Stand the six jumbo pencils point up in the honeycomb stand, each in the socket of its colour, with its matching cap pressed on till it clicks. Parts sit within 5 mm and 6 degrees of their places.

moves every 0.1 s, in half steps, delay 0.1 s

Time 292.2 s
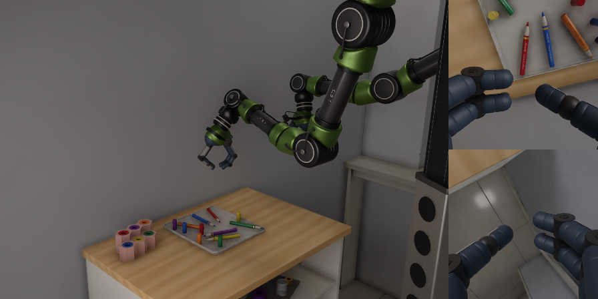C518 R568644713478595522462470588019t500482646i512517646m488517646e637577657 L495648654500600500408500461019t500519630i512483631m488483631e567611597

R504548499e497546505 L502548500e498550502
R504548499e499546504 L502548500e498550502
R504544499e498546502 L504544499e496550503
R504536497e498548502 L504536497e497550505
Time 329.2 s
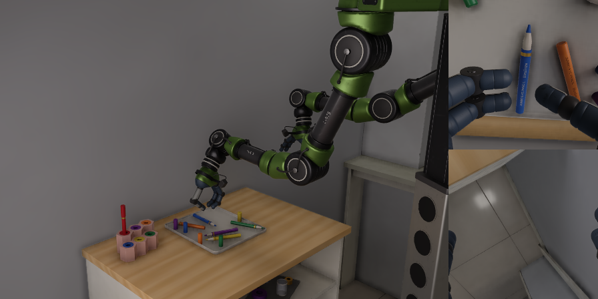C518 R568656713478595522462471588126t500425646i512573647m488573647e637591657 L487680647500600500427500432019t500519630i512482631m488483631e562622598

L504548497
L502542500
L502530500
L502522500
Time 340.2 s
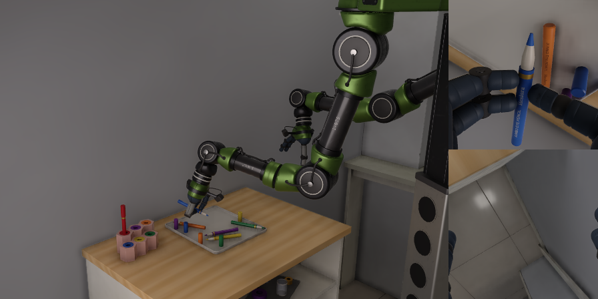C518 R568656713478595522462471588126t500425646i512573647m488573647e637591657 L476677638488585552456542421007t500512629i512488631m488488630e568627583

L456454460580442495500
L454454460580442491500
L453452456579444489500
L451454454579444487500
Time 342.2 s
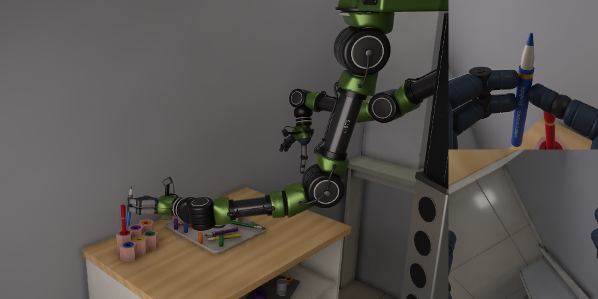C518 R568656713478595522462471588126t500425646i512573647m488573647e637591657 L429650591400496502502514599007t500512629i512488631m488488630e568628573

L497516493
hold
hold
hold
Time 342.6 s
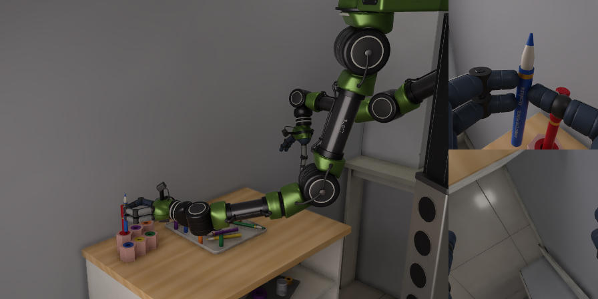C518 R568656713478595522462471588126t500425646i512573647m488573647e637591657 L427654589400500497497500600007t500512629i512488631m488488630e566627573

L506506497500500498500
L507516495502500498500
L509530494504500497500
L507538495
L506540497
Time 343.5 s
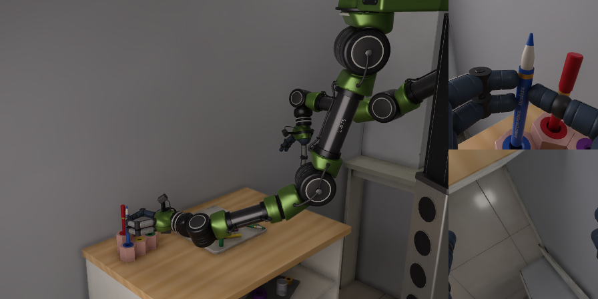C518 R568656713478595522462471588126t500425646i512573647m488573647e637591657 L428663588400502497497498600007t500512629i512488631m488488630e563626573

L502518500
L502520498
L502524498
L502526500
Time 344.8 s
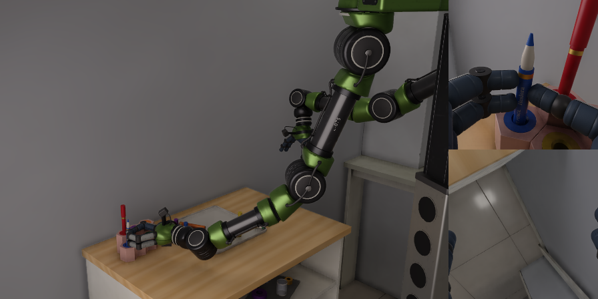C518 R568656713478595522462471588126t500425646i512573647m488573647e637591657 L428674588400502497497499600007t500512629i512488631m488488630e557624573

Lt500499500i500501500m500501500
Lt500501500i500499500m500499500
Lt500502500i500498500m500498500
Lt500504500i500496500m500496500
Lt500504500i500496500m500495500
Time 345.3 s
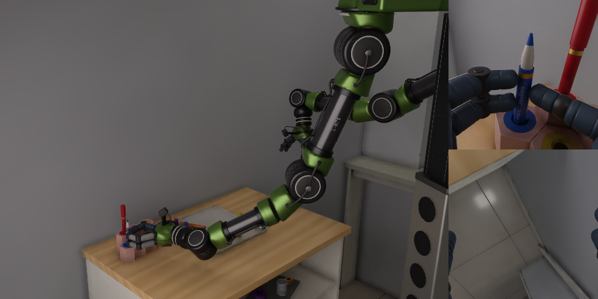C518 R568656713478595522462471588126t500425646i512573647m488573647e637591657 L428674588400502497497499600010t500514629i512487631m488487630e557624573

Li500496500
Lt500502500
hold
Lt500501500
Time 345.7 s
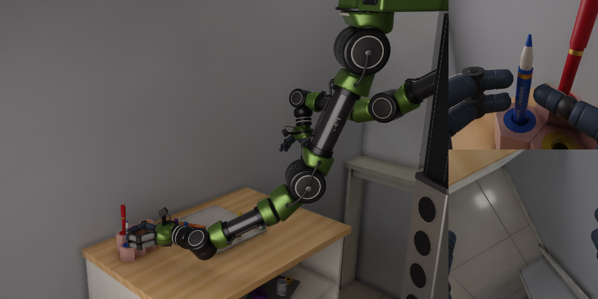C518 R568656713478595522462471588126t500425646i512573647m488573647e637591657 L428674588400502497497499600018t500518629i512483631m488483630e557624573

hold
hold
hold
hold
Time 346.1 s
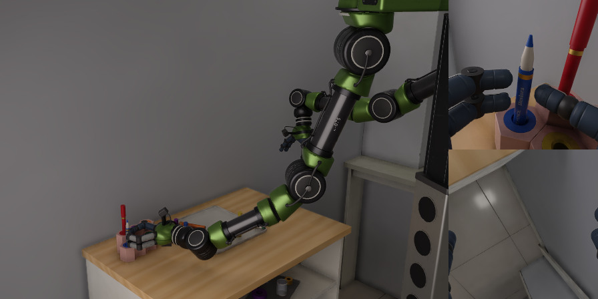C518 R568656713478595522462471588126t500425646i512573647m488573647e637591657 L428674588400502497497499600019t500518629i512483631m488482631e557624573

hold
hold
hold
hold
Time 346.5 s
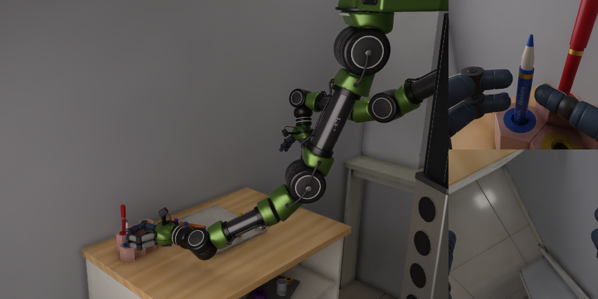C518 R568656713478595522462471588126t500425646i512573647m488573647e637591657 L428674588400502497497499600019t500518629i512483631m488482631e557624573

hold
hold
L514488499
L527480501502502500500
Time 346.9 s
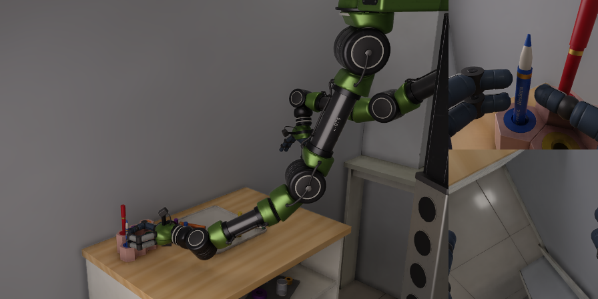C518 R568656713478595522462471588126t500425646i512573647m488573647e637591657 L428674588400502497497499600019t500518629i512483631m488482631e557624573

L551470513509512492500
L567464530513524485500
L574468557519542472500
L572480578518556458500
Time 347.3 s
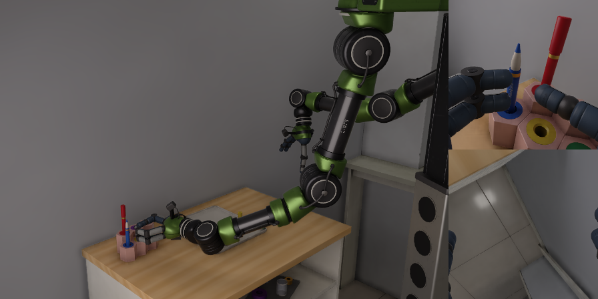C518 R568656713478595522462471588126t500425646i512573647m488573647e637591657 L437669592400508506505493600019t500518629i512483631m488482631e567627573

L570494591511564441500
L570506591501564431500
L569514587485556423500
L568516579473550420500
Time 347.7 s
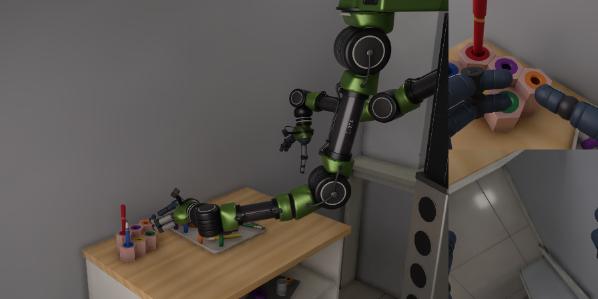C518 R568656713478595522462471588126t500425646i512573647m488573647e637590657 L449669608417538541536480591019t500518629i512483631m488482631e573628572

L564516569460540420500
L560514560452532420500
L555512553443524423500
L550508548437516426500
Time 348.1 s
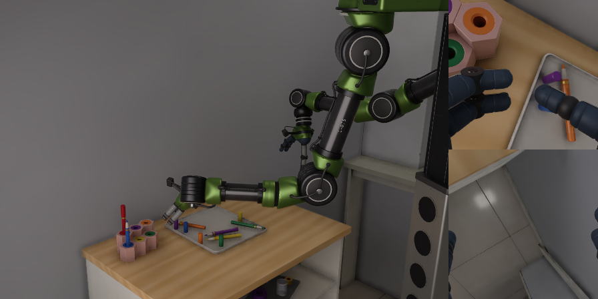C518 R568656713478595522462471588126t500425646i512573647m488573647e637591657 L461673621456580542547481586019t500518629i512483631m488482631e565627574

L547504544434510433500
L542500541438504441500
L530504529454502460500
L517510515474500479500
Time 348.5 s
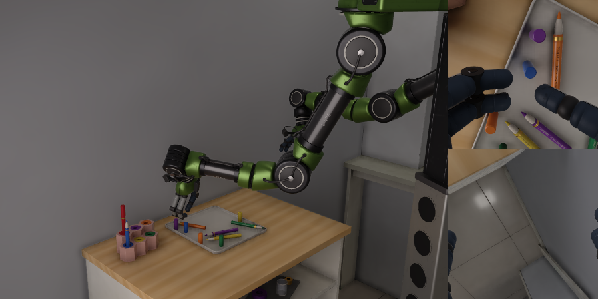C518 R568656713478595522462471588126t500425646i512573647m488573647e637591657 L470675628496600505547497588019t500518629i512483631m488482631e547620585

L509510502
L506504499
L504500497500500500500
hold
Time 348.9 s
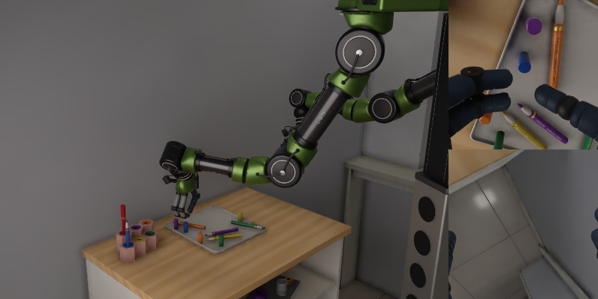C518 R568656713478595522462470588126t500425646i512573647m488573647e637591657 L471677629500600501547500588019t500518629i512483631m488482631e545619586

L502498500
L502500500
L502510500
L502524500
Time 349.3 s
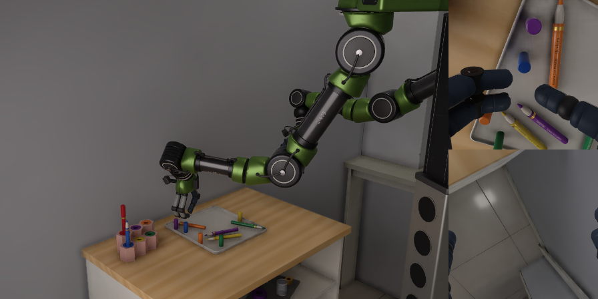C518 R568656713478595522462471588126t500425646i512573647m488573647e637591657 L471677629500600500547500588019t500518629i512483631m488482631e545619586

L502536500
L502540500
L502536500
L502528500
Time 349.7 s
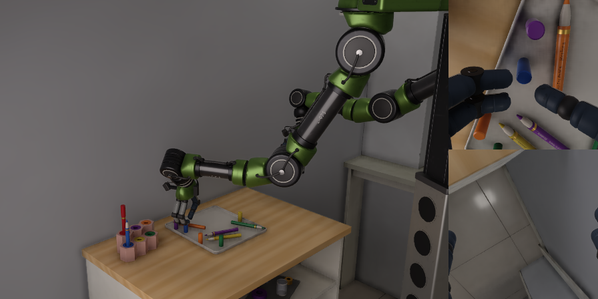C518 R568656713478595522462471588126t500425646i512573647m488573647e637591657 L471684629500600500547500588019t500518629i512483631m488482631e545618587

L502520500
L502514500
hold
hold
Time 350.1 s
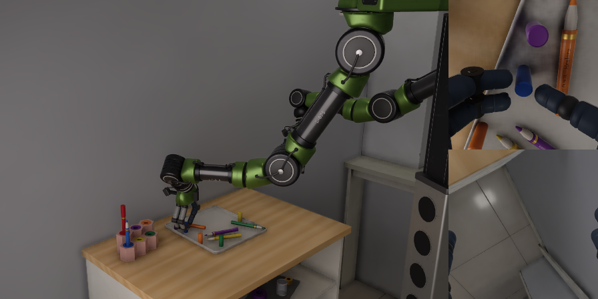C518 R568656713478595522462471588126t500425646i512573647m488573647e637591657 L471688629500600500547500588019t500518629i512483631m488482631e544618587

hold
Lt500496500i500504500m500504500
Lt500495500i500505500m500505500
Li500505500m500505500
Lt500495500i500505500m500505500
Lt500498500i500503500m500505500
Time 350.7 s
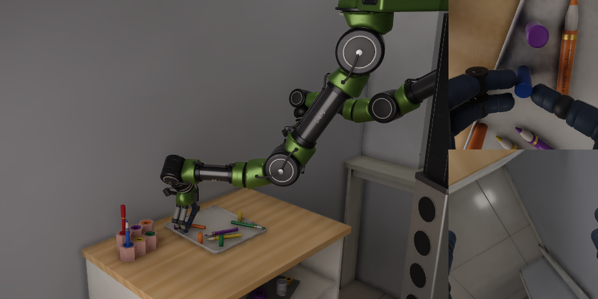C518 R568656713478595522462471588126t500425646i512573647m488573647e637591657 L471688629500600501547500588011t500514629i512487631m488486631e544618587

Lt500501500i500500499m500505500
Li500500499m500505500
Lm500505500
Lt500498499i500502499m500500499
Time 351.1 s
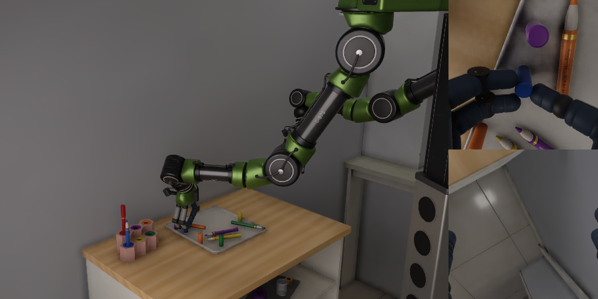C518 R568656713478595522462471588126t500425646i512573647m488573647e637591657 L471688629500600501547500588008t500514630i512487631m488492631e544618587

Lt500496499i500503499m500500499
hold
hold
L502486498i500504499
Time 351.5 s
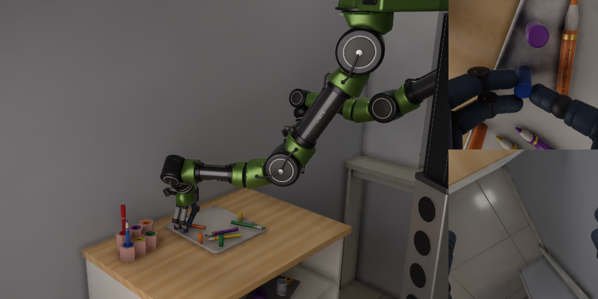C518 R568656713478595522462471588126t500425646i512573647m488573647e637591657 L471688629500600501547500588006t500513629i512487631m488493630e544618587

L502470498
L494442491500498500500i500504498
L482420479500492502500
L455414454500482502500
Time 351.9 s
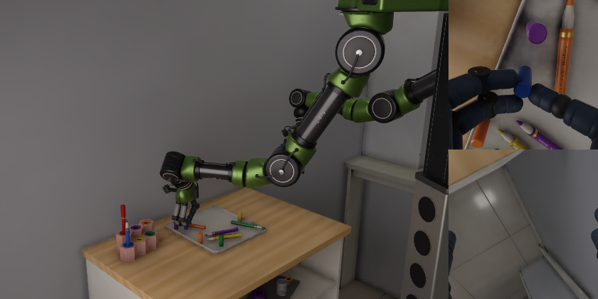C518 R568656713478595522462471588126t500425646i512573647m488573647e637591657 L470682628500600501546500589005t500513629i512487631m488493630e544618586

L432420430501472504500
L412428413501468504500
L407434406501466504500
L406434404499468504500
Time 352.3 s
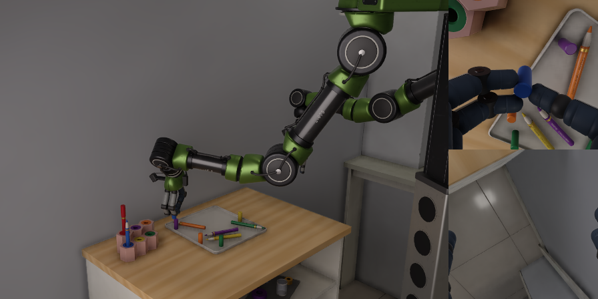C518 R568656713478595522462471588126t500425646i512573647m488573647e637591657 L460670618498600501534500594005t500513629i512488631m488493630e540616583

L408436403498470502500
L411436405498474500500
L413438407500476498500
L425448417499480496500
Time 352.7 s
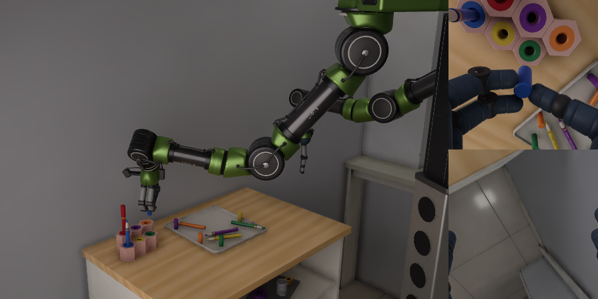C518 R568656713478595522462471588126t500425646i512573647m488573647e637591657 L443659602497600500516500599005t500513629i512488631m488493630e528609577

L440464430499486494500
L465486456499492496500
L484504479500496498500
hold
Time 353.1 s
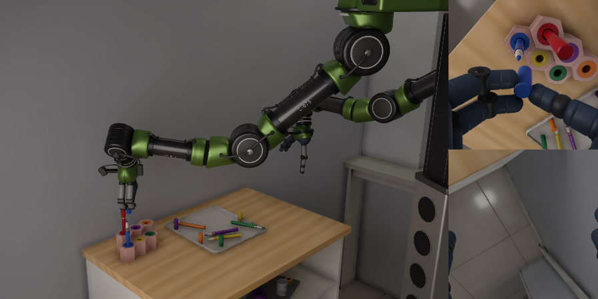C518 R568656713478595522462471588126t500425646i512573647m488573647e638591657 L431652589500600500506500600005t500513629i512488631m488493630e517598572

hold
L504500499
hold
hold
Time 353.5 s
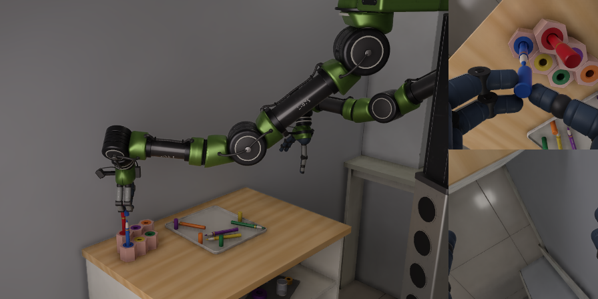C518 R568656713478595522462471588126t500425646i512573647m488573647e638591657 L431654589500600500505500600005t500513629i512488631m488493630e516597572

hold
L504504497
L504512497
L504518497
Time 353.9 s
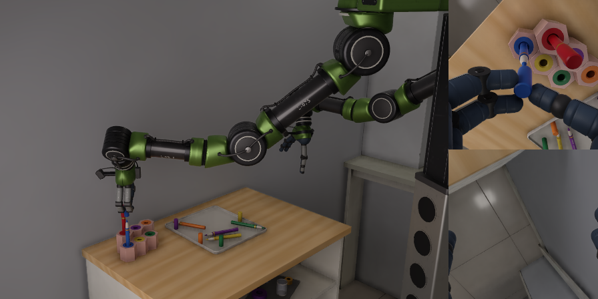C518 R568656713478595522462471588126t500425646i512573647m488573647e637591657 L431654588500600500505500600005t500513629i512488631m488493630e516597572

L504518499
L504518499
L504518499
L504522499
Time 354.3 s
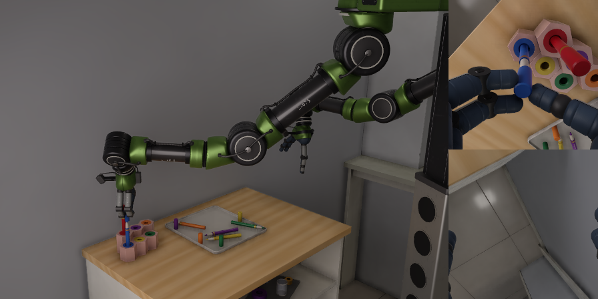C518 R568656713478595522462471588126t500425646i512573647m488573647e638591657 L431659588500600500505500600005t500513629i512488631m488493630e516597572

L504524499
L504520499
L502514498
hold
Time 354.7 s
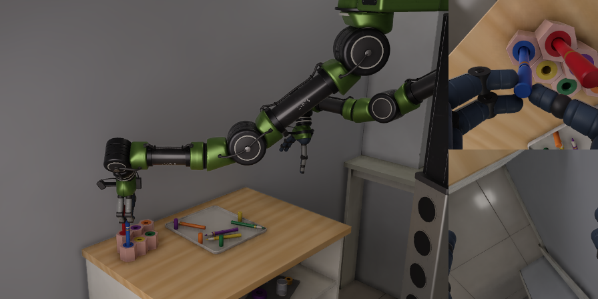C518 R568656713478595522462471588126t500425646i512573647m488573647e638591657 L431662588500600500505500600005t500513629i512488631m488493630e516597572

hold
hold
hold
hold
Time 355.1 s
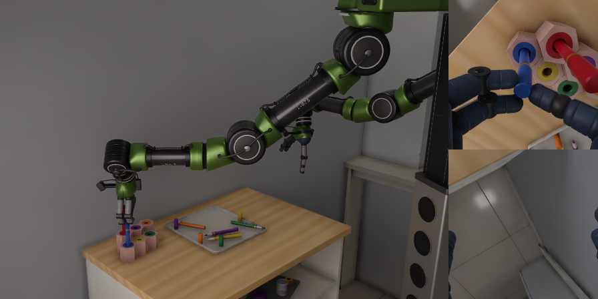C518 R568656713478595522462471588126t500425646i512573647m488573647e638591657 L431663588500600500505500600005t500513629i512488631m488493630e516596572

L504496499
L506496499
hold
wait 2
L504498499t500499500i500503498
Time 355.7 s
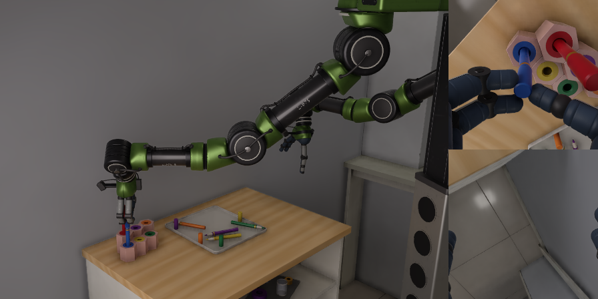C518 R568656713478595522462471588126t500425646i512573647m488573647e638591657 L431663588500600500505500600005t500513629i512488631m488493630e516597572

Li500501499
Lt500501500i500499500m500499500
L504494499t500502500i500498500m500497500
L504488499t500504500i500497500m500496500
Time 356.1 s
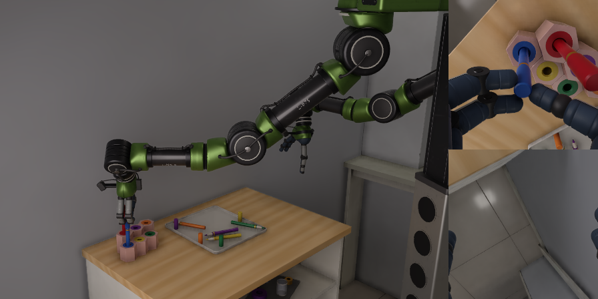C518 R568656713478595522462471588126t500425646i512573647m488573647e638591657 L431663588500600500505500600007t500513630i512486631m488493630e516597572

L504482497t500505500i500496500m500495500
L502474498m500492501
L501470494
L498476488
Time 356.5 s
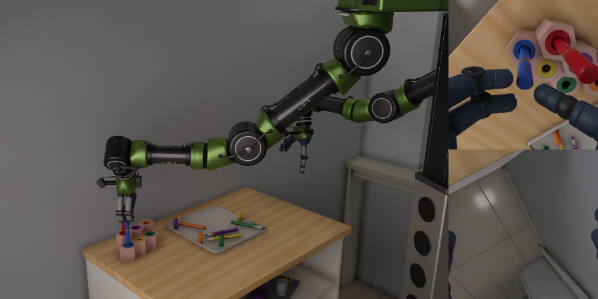C518 R568656713478595522462471588126t500425646i512573647m488573647e638591657 L431660588500600500505500600017t500518630i512483631m488486630e516597572

L496484480i500500499
L494494481m500499500
L495498483m500499500
L498504490
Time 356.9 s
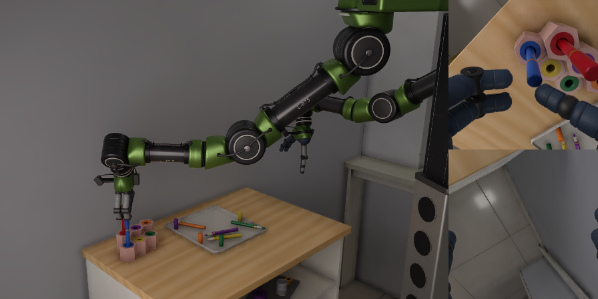C518 R568656713478595522462471588126t500425646i512573647m488573647e638591657 L429658585500600500505500600019t500519630i512483630m488483631e515595570

L501510494
L504516497
L504520497
L506524499
